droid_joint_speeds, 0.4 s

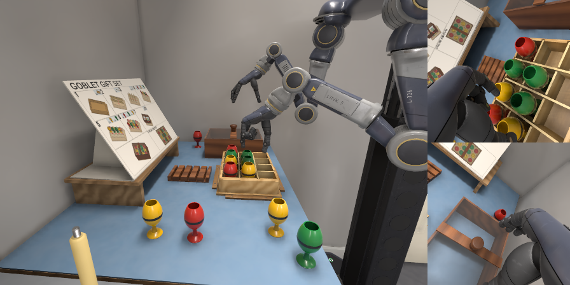R joints 28 12 -5 132 15 -108 -13, 383 -277 253, 0 0 -100, 100 0 0, 96, tips 15 -12 123, 21 106 124, 4 106 125, -13 107 122, -28 104 102. L joints -17 -6 -13 120 -7 -77 -6, 373 54 141, 7 13 -99, -85 52 0, 40, tips 15 -9 125, 15 -84 126, 7 -44 74, -10 -41 64, -21 -40 59. Torso joints 684. Base. Camera 440 719 364, 9 -95 -30, -100 -9 -1

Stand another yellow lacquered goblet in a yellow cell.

[0.00, 0.00, 0.00, 0.00, 0.00, 0.00, 0.00, 0.00, 0.000, 0.000, 0.000, 0.000, 0.000, 0.000, 0.000, 0.000, 0.000, 0.000, 0.000, 0.000, 0.000, 0.000, 0.000, 0.33, -0.48, 0.38, 0.35, 0.03, 0.14, 0.01, 0.58, 0.000, 0.000, 0.000, 0.000, 0.000, 0.000, 0.000, 0.000, 0.000, 0.000, 0.003, 0.005, -0.001, 0.003, 0.004, 0.000, 0.000, 0.000, 0.000]
